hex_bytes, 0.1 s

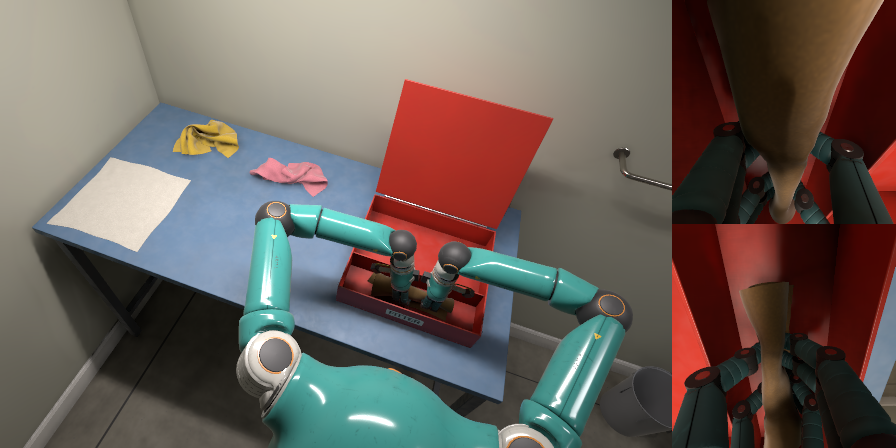R 323 999 509, 1 100 3, -33 3 -94, 4, tips 0 -24 144, 12 -3 145, -12 -1 146. L 264 1026 541, 22 97 -6, 34 -2 94, 0, tips 0 8 143, 12 -3 145, -12 -5 146. Base. Camera 1053, 6 79 61, 100 -7 0

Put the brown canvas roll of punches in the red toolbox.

8027F58038608017FDFFF80080080080080080080080080080181C8007A1801805FFB800800800800800800800800800800800800
